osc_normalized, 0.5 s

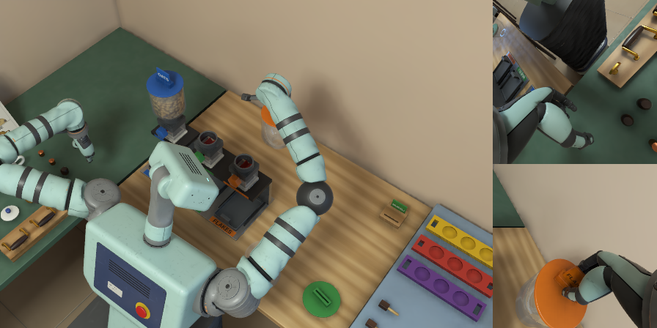R 652 -20 340, 2 0 -100, 97 24 2, 13, tips 13 26 104, 17 51 105, 4 52 105. L 291 498 123, 6 54 -84, 4 84 54, 31, tips 13 -9 104, 12 -69 105, 5 -37 62. Base. Camera -247 -555 1478, 48 35 -80, 58 -81 -1

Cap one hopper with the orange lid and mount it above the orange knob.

[-0.601, 0.091, 0.562, -0.003, -0.001, -0.290, 1.00, 0.000, 0.000, 0.000, 0.000, 0.000, 0.000, 0.000, 0.000, 0.000, 0.000, 0.000, 0.000, 0.000, 0.000, 0.000, 0.22, 0.000, 0.000, 0.000, 0.000, 0.000, 0.000, 0.000, 0.000, 0.000, 0.000, 0.000, 0.000]
